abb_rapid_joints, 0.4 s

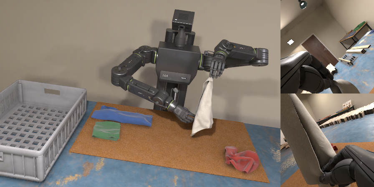R joints 77 28 -91 93 97 -14 55, 530 115 113, -31 86 -41, 94 34 0, 0, tips 12 34 106, 19 41 105, 3 40 106, -11 38 103, -23 40 92. L joints 128 56 -100 118 63 -56 62, 549 148 356, 51 -14 -85, -82 22 -53, 0, tips 12 -37 105, 16 -47 106, 3 -47 106, -11 -40 102, -23 -41 92. Torso joints 619. Base. Camera 1856 -92 807, -91 -6 -41, -11 99 10
T_ROB_R: MoveAbsJ [77.4,27.5,-90.6,92.7,96.9,-14.1,55.4], vmax, fine, tool0;
T_ROB_R: g_MoveTo 0.0;
T_ROB_R: Set_thumb [12.4,33.9,105.8];
T_ROB_R: Set_index [18.8,41.4,105.2];
T_ROB_R: Set_middle [2.9,40.4,106.3];
T_ROB_R: Set_ring [-10.7,37.9,102.6];
T_ROB_R: Set_little [-23.2,39.6,91.7];
T_ROB_L: MoveAbsJ [128.4,55.6,-99.6,117.8,63.1,-56.2,61.8], vmax, fine, tool0;
T_ROB_L: g_MoveTo 0.0;
T_ROB_L: Set_thumb [12.1,-36.5,104.6];
T_ROB_L: Set_index [16.4,-47.2,105.5];
T_ROB_L: Set_middle [3.1,-46.7,106.2];
T_ROB_L: Set_ring [-10.7,-40.5,101.7];
T_ROB_L: Set_little [-22.9,-41.2,91.6];
Set_torso [618.8];
Set_base [0.0,0.0,0.0];

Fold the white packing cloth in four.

T_ROB_R: MoveAbsJ [80.1,29.5,-91.5,94.2,95.1,-15.8,56.7], vmax, fine, tool0;
T_ROB_R: Set_thumb [14.8,57.9,96.3];
T_ROB_R: Set_index [16.3,29.4,99.7];
T_ROB_R: Set_middle [3.8,32.9,102.3];
T_ROB_R: Set_ring [-10.7,37.8,102.6];
T_ROB_R: Set_little [-23.1,39.5,91.7];
T_ROB_L: MoveAbsJ [128.1,56.5,-99.7,117.4,63.8,-55.6,60.3], vmax, fine, tool0;
T_ROB_L: Set_thumb [15.2,-58.0,94.9];
T_ROB_L: Set_index [16.6,-35.8,100.8];
T_ROB_L: Set_middle [3.7,-39.0,102.6];
T_ROB_L: Set_ring [-10.7,-40.9,101.8];
T_ROB_L: Set_little [-22.7,-41.2,92.2];
